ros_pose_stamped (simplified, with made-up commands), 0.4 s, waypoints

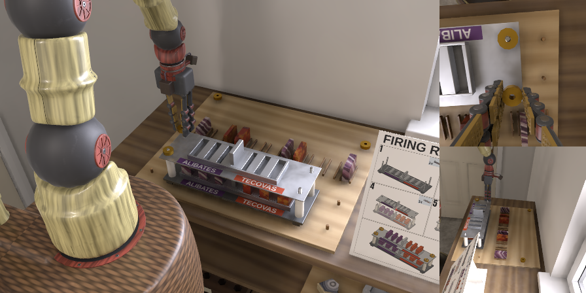R 520 114 147, -1 -1 -100, 6 100 -1, 27. Base. Camera -388 -516 956, 67 38 -63, 44 -90 -8
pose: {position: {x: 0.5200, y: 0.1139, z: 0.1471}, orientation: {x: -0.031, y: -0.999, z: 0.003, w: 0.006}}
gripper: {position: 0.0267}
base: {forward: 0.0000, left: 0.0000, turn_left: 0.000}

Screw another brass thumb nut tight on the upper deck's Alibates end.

pose: {position: {x: 0.5203, y: 0.1134, z: 0.1414}, orientation: {x: -0.031, y: -0.999, z: 0.003, w: 0.005}}
gripper: {position: 0.0000}
base: {forward: 0.0002, left: -0.0001, turn_left: 0.000}
